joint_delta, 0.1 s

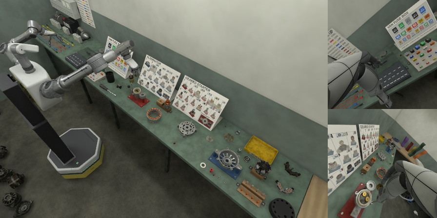R joints 118 66 -121 75 -88 95 -70, 645 -435 277, -4 -1 -100, -1 -100 1, 4, tips 17 36 122, 19 64 124, 7 48 69, -11 46 61. L joints -9 86 44 138 87 -89 42, 432 459 304, 0 0 -100, -100 0 0, 104, tips 9 10 133, 25 -112 135, 6 -113 135, -11 -113 131. Torso joints 700. Base. Camera -127 -1406 1254, 50 42 -76, 66 -75 2

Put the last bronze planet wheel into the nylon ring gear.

R499501500499500499499496t500504498i501495498m500500500r500500500 L501502499501500501502500 B498519500
